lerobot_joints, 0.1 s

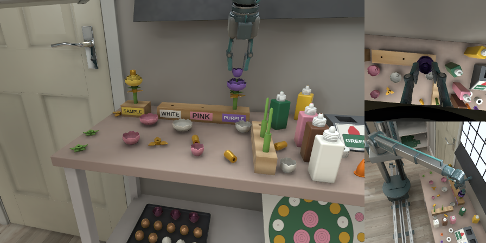R joints -40 95 219 227 17 -85 -58, 733 653 974, -4 34 -94, 99 13 0, 30. Torso joints 615. Base. Camera 737 -37 1077, -22 90 -38, 97 23 -1
{"j1.pos": -39.7, "j2.pos": 95.3, "j3.pos": 218.7, "j4.pos": 226.8, "j5.pos": 16.8, "j6.pos": -84.6, "j7.pos": -57.7, "grip.pos": 31, "t1.pos": 614.8, "forward.pos": 0.0, "left.pos": 0.0, "turn_left.pos": 0.0}

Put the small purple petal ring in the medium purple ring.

{"j1.pos": -39.7, "j2.pos": 94.2, "j3.pos": 218.0, "j4.pos": 226.1, "j5.pos": 16.8, "j6.pos": -83.6, "j7.pos": -58.0, "grip.pos": 21, "t1.pos": 614.8, "forward.pos": -0.1, "left.pos": 0.0, "turn_left.pos": 0.0}
